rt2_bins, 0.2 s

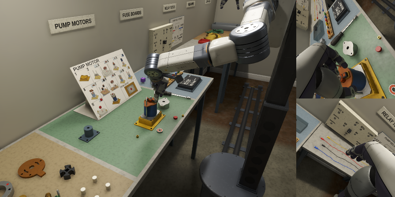R 306 -470 494, 0 0 -100, 100 0 0, 96, tips 15 -12 123, 21 106 124, 4 106 125, -13 107 122, -28 104 102. L 380 470 165, 19 -1 -98, -8 100 -2, 26, tips 15 -19 124, 15 -75 126, 6 -44 74, -10 -40 66, -21 -39 59. Camera 5 1210 608, 44 -76 -48, -86 -51 0

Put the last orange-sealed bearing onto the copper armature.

0 128 128 128 128 128 128 0 128 128 128 128 128 128 128 128 128 128 128 128 128 128 128 113 137 108 131 105 140 186 128 128 128 128 128 128 128 128 128 128 128 128 128 128 128
